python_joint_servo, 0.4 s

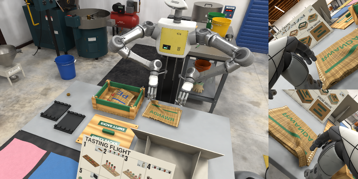R joints 81 41 -114 131 15 -81 124, 526 -42 65, 14 1 -99, 98 11 14, 61, tips 13 18 134, 25 83 135, 7 109 135, -12 110 131. L joints 79 60 -125 132 -14 -74 128, 554 169 85, 38 -5 -92, -92 11 -38, 50, tips 13 -18 134, 25 -84 135, 7 -84 135, -12 -84 132. Torso joints 715. Base. Camera 1598 151 918, -76 -25 -60, -33 94 2
right.servo_j([1.421, 0.718, -1.981, 2.289, 0.267, -1.411, 2.159])
right.gripper.move(0.061)
right.move_thumb(0.013, 0.018, 0.134)
right.move_index(0.025, 0.083, 0.135)
right.move_middle(0.007, 0.109, 0.135)
right.move_ring(-0.012, 0.110, 0.131)
left.servo_j([1.380, 1.044, -2.182, 2.307, -0.245, -1.299, 2.235])
left.gripper.move(0.050)
left.move_thumb(0.013, -0.018, 0.134)
left.move_index(0.025, -0.084, 0.135)
left.move_middle(0.007, -0.084, 0.135)
left.move_ring(-0.012, -0.084, 0.132)
torso.move(0.715)
base.move(0.000, 0.000, 0.000)

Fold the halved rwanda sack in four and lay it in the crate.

right.servo_j([1.425, 0.725, -1.982, 2.283, 0.263, -1.384, 2.141])
right.move_index(0.025, 0.084, 0.135)
right.move_middle(0.007, 0.107, 0.135)
right.move_ring(-0.012, 0.108, 0.131)
left.servo_j([1.388, 1.054, -2.185, 2.302, -0.252, -1.261, 2.223])
left.move_thumb(0.013, -0.017, 0.134)
left.move_middle(0.007, -0.084, 0.136)
